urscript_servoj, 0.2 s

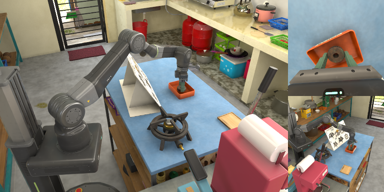R joints -42 71 37 0 72 43, 640 429 36, 0 0 -100, -2 -100 0, 56. Torso joints 529. Base. Camera 374 -816 839, 2 82 -57, 100 -5 -3
servoj([-0.7262, 1.2325, 0.6496, 0.0022, 1.2583, 0.7422])
rq_move(126)
set_torso([0.529])
set_base([0.000, 0.000, 0.0000])

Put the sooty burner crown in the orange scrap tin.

servoj([-0.7262, 1.2459, 0.6460, 0.0021, 1.2501, 0.7422])
rq_move(89)
